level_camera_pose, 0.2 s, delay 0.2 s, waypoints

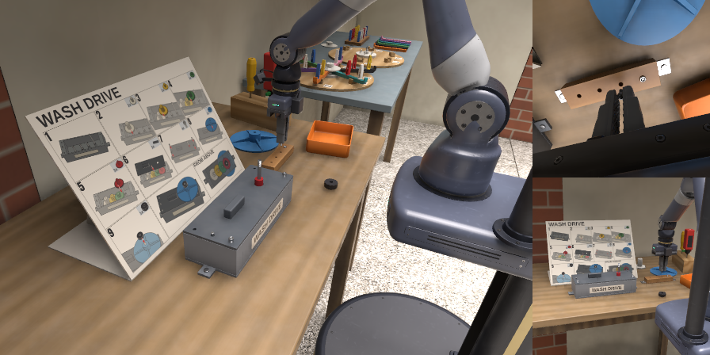R 60 427 927, 0 100 0, 40 0 91, 8. Base. Camera 493, 2 51 86, 100 -4 0
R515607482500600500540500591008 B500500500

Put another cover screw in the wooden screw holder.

R515611482500600501541499591000 B500499500
